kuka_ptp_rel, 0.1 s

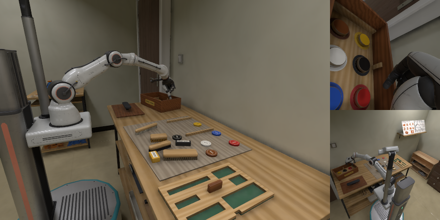R joints -16 54 52 17 43 -86, 869 296 108, 33 -14 -93, 40 92 1, 36, tips 21 27 177, 22 107 178, 9 62 105, -14 57 93, -31 56 81. Torso joints 478. Base. Camera 204 -1056 440, 40 87 -29, 91 -41 1

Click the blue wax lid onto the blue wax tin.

PTP_REL {A1 0.93, A2 -1.88, A3 1.51, A4 -0.50, A5 -0.12, A6 1.43}
GRIP(36.2)
